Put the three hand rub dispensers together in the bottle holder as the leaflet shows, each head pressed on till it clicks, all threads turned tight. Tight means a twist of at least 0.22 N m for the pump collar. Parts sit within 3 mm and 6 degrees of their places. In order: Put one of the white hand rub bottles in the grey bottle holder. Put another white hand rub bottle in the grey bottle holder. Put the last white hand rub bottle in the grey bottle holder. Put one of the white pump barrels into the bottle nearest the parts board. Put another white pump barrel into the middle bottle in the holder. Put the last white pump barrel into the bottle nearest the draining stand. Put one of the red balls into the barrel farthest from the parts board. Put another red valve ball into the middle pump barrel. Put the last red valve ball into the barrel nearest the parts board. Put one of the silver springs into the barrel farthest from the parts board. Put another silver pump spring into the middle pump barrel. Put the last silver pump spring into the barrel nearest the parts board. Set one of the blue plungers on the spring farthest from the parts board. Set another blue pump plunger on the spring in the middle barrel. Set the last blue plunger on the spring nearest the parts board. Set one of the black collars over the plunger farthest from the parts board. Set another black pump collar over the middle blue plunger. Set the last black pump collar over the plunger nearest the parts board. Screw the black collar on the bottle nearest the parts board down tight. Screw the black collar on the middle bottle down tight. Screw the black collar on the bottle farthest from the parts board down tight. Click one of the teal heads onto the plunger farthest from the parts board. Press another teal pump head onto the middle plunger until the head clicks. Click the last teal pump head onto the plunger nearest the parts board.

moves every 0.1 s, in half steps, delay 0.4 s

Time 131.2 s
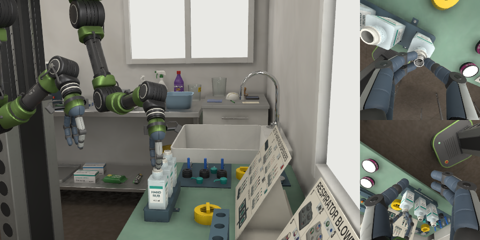C512 R412578547500600500443500582041t500470645i512529647m488528646e331567584 L474601560499600503520503402012t500515645i512487647m488487647e421559644

hold
hold
hold
hold
hold
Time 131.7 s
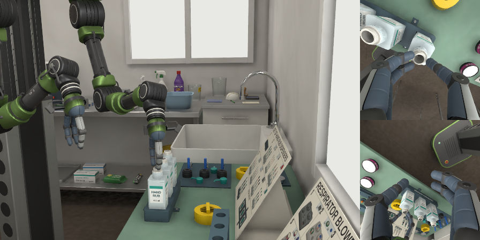C512 R411578547500600500443500582041t500470645i512529647m488528646e331567584 L474601560499600503520503402023t500521645i512481647m488481647e421559644

L499490506
L501480516
L508472541
L516472571498498499500
L524476606497496501500
L532482631499492502500
L536490646500492500500
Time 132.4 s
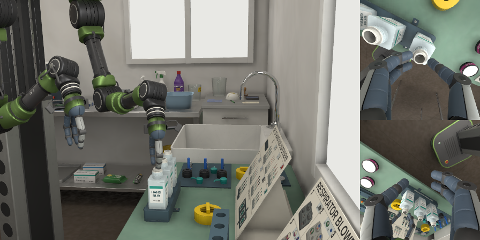C512 R412578547500600500443500582041t500470645i512529647m488528646e331567584 L474600560499600503520503402028t500523645i512478647m488478647e420559645

L537496654500492500500
L537504654500490500500
L537508654500490500500
L537516654501490498500
L537520654501490498500
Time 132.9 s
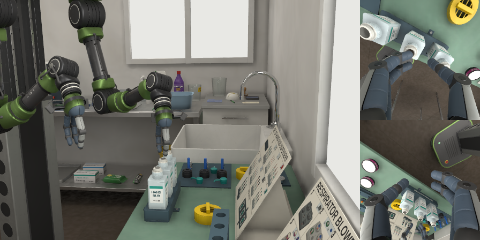C512 R411578547500600500443500582041t500470645i512529647m488528646e331567584 L479595579499600502523502403028t500523645i512478647m488478647e417563657

L536526651501490498500
L536530651500490500500
L537538649500490500500
L535544648500490500500
L534552646501490498500
